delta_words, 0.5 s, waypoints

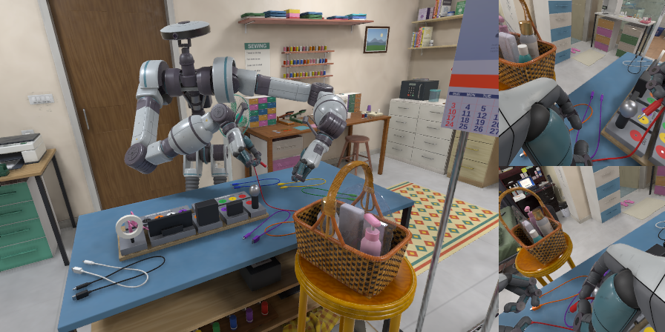R 23 370 1018, 70 71 -4, -27 22 -94, 0, tips 24 48 134, 28 69 136, 9 55 82. L 153 428 997, -54 82 19, 18 -10 98, 9, tips 24 -37 134, 26 -79 135, 9 -54 92. Base. Camera 576, -2 35 94, 100 4 0

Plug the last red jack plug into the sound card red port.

R up 1 tipaway 0 open 1t500503499i500497499m500500501 L right 100 down 70 near 10 tipnear 18 ccw 4 tipright 27 close 1t500500500i500500500m500500499 B500500500
